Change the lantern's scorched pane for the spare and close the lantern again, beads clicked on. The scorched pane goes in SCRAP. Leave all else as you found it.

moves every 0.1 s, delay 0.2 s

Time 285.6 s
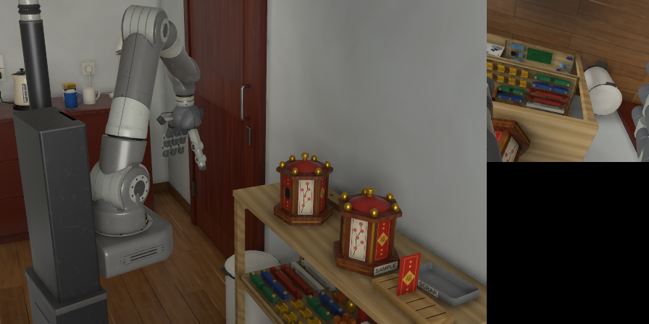C520 R461656698500600500442500581152t500408676i530590678m500590678r470590678e446544610

hold
R500489500
R500473500
R500463500
R500461499
R500472500
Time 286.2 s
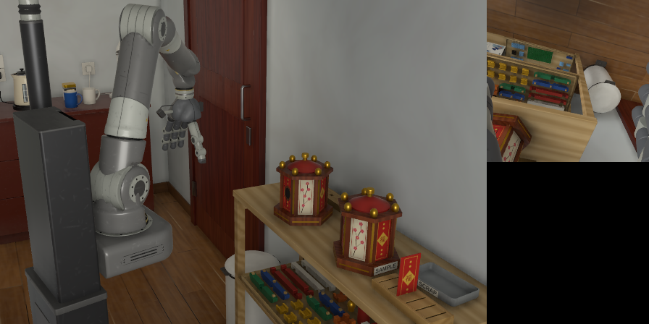C520 R460648698500600500442500581152t500408676i530590678m500590678r470590678e445543608

R500488500
hold
hold
hold
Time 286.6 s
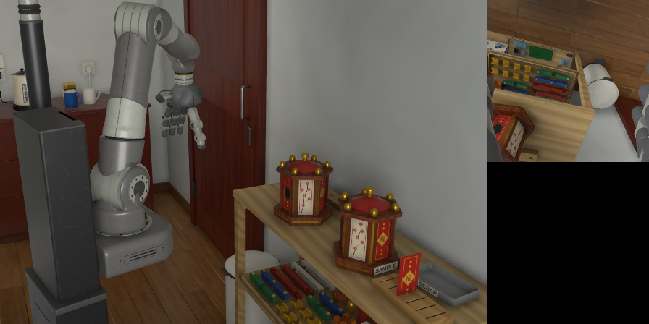C520 R460639697500600500442500581152t500408676i530590678m500590678r470590678e443541604

B504500499
B515500496
B530500492
B543500489
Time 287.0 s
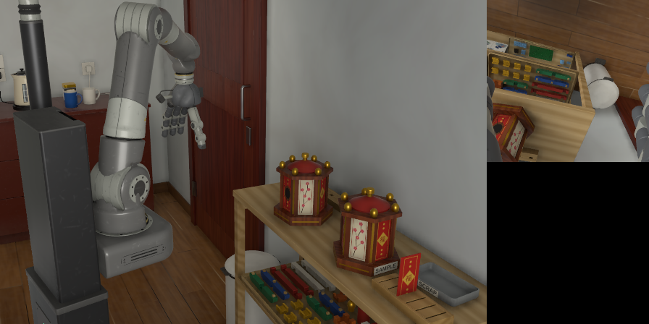C520 R461638698500600500442500581152t500408676i530590678m500590678r470590678e444541605

B551499487
B556499485
B557499487
B555499488
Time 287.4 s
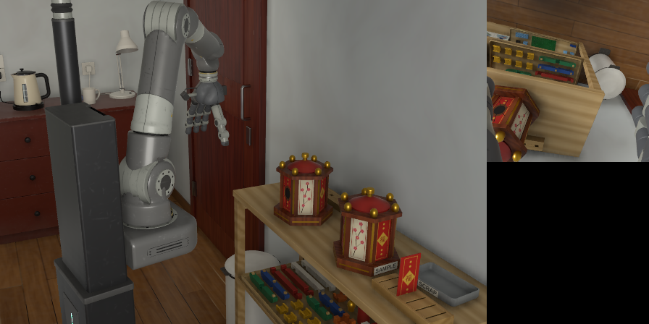C520 R483639708500600500445500583152t500408676i530590678m500590678r470590678e459541614

B547500489
B536500491
B522500493
B509500497
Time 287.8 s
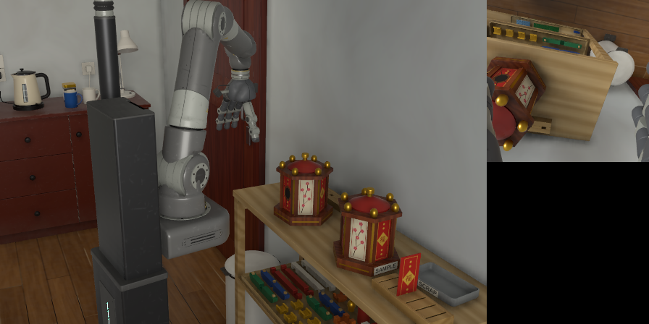C520 R507639719500600500448500585152t500408676i530590678m500590678r470590678e480541626

hold
hold
hold
hold
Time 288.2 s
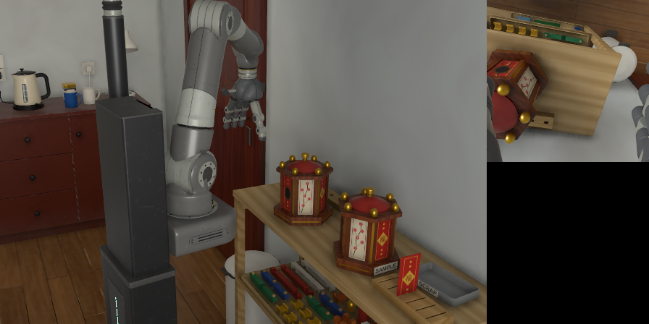C520 R510639720500600500448500586152t500408676i530590678m500590678r470590678e486541628

hold
hold
Ri500503499r500503499
Ri500513494r500513494
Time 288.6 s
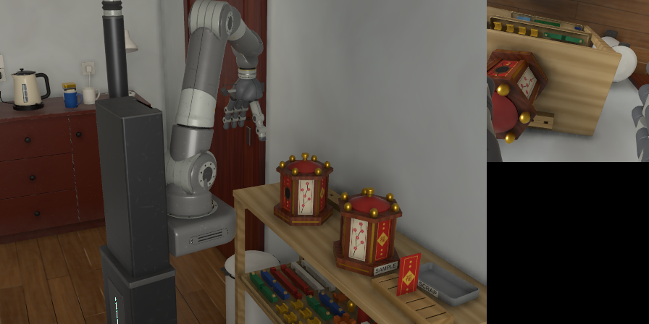C520 R511639720500600500448500586152t500408676i530590678m500590678r470590678e486541628

Ri500520490r500520490
Ri500528483r500528483
Ri500521485r500521485
Ri500511491r500511491
Ri500505496r500505496
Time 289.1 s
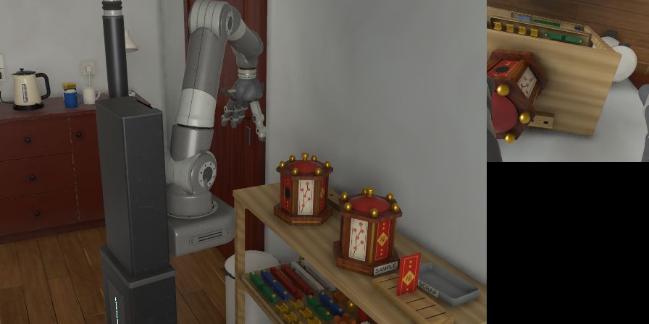C520 R511639720500600500448500586152t500407676i530611668m500590678r470611668e486541628

hold
Rt500501500i500507494m500499500r500507494
R503501498500502500500t500509500m500491500
R507504495500504500500t500512500m500488500
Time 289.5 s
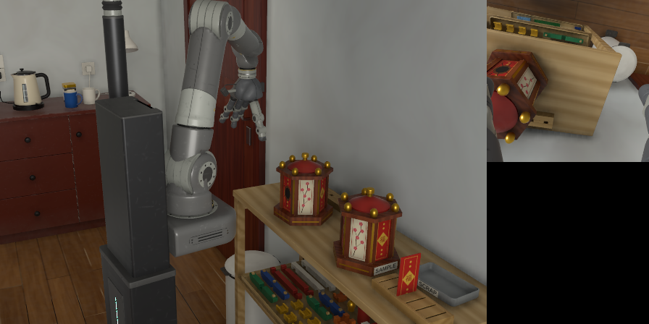C520 R511639720500600500448500586152t500407676i530619662m500590678r470619662e486541628

R510505493500505500500t500511499m500489499
R512505493500506500500t500509499m500490499
R512505493500507500500t500507500m500489500
R511506493500506500500t500507500m500488500
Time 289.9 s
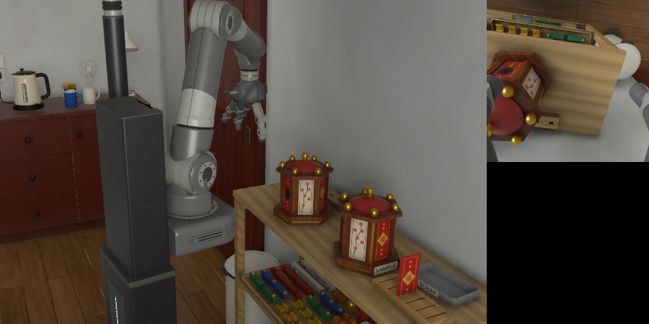C520 R513640718500600500453500588136t500419676i530625657m500578678r470625657e486541628

R511506493500506500500t500507500m500488500
R511505493500506500500t500507500m500488500
R512505492500506500500t500508500m500488500
R512505493500506500500t500508499m500488500
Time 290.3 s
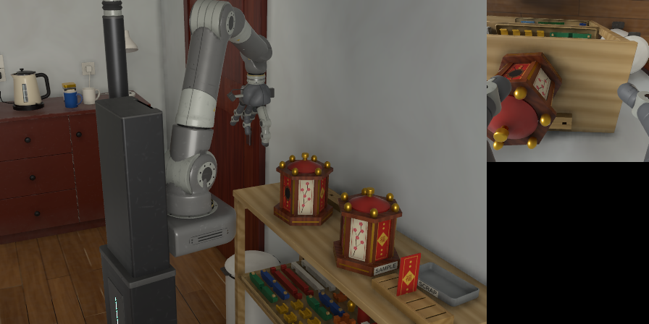C520 R518642715500600500460500592117t500426676i530625657m500566678r470625657e487541627

R511506493500506500500t500509499m500488500
R511506493500506500500t500509500m500488500
R511506493500507500500t500509500m500488500
R512505493500507500500t500510500m500488500
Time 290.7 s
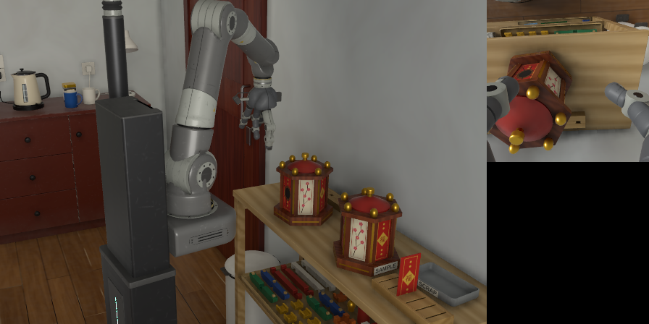C520 R523645712500600500471500596090t500436676i530625657m500550678r470625657e488541627

R512505493500506500500t500510500m500488500
R511505493500506500500t500510500m500495500
R511506493500506500500t500512500m500495500
R511506493500506499500t500512500
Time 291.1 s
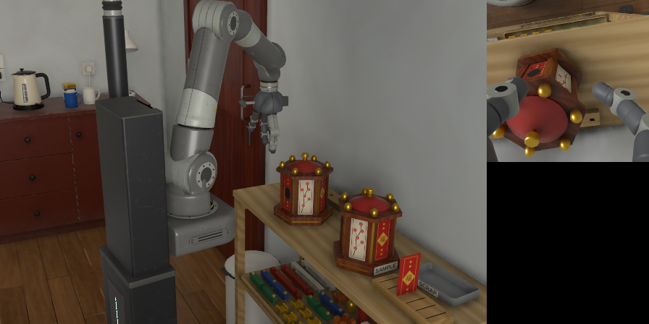C520 R529648709500600500480500598066t500446676i530625657m500535678r470625657e489541626

R511506492500506499500t500512500
R511505492500506500500t500512500
R511505493500506500500t500505499i500499501m500490498r500499501
R511505494500506500500t500503500i500500499m500499500r500500499
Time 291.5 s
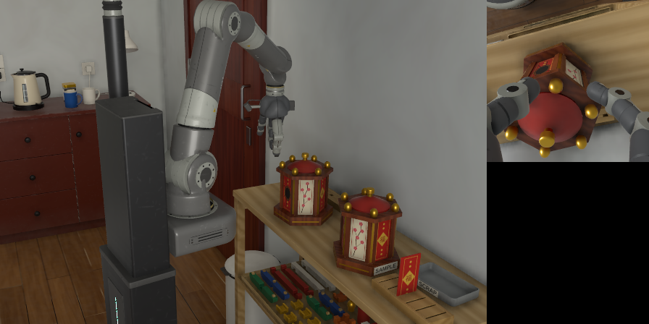C520 R533650706500600500490500599049t500459676i530625657m500531678r470625657e490541626

R510505494500505500500t500505499i500499500m500494499r500499500
R509504494500505500500t500503500i500501499m500505501r500501499
R506503496i500503497r500503497
R503501499500501500500i500503497r500503497
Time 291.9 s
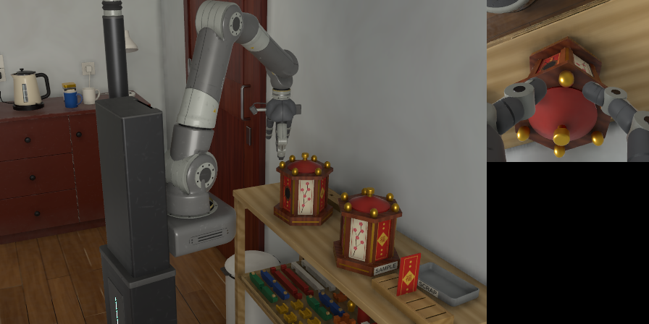C520 R538652703500600500498500600038t500465676i530623659m500526677r470623659e491542626

R500500500i500505496r500505496
hold
Ri500504496m500499500r500504496
R500508501t500504500i500503497m500495500r500503497
